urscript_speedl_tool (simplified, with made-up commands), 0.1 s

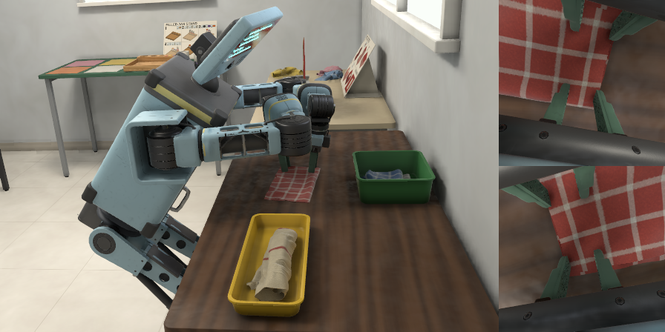R 85 628 1644, 14 99 -3, -24 1 -97, 36. L 172 629 1625, -13 99 4, 25 0 97, 36. Base. Camera 645, -2 35 93, 100 6 0

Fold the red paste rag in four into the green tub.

right: speedl(in_tool([0.001, 0.000, 0.009, 0.00, 0.00, 0.00]), a=5)
right: rq_move(172)
left: speedl(in_tool([0.003, 0.000, 0.010, 0.00, 0.00, 0.00]), a=5)
left: rq_move(172)
set_base([0.000, 0.000, 0.00])
